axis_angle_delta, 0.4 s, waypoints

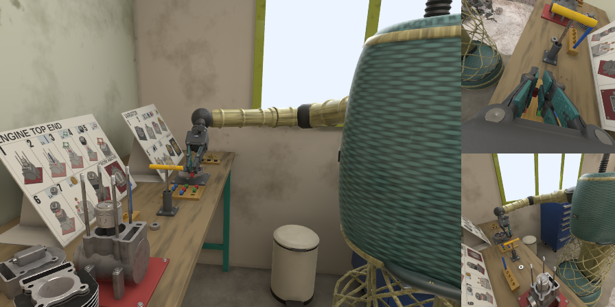R 706 -149 108, -22 72 -66, 95 30 1, 11. Base. Camera 164 753 422, 39 -89 -24, -92 -40 2

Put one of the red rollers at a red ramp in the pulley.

position: 7.4 -13.2 2.8; rotation: 1.00 -0.03 -0.05 10.9; gripper: 0.9
base: 0.0 0.0 0.0
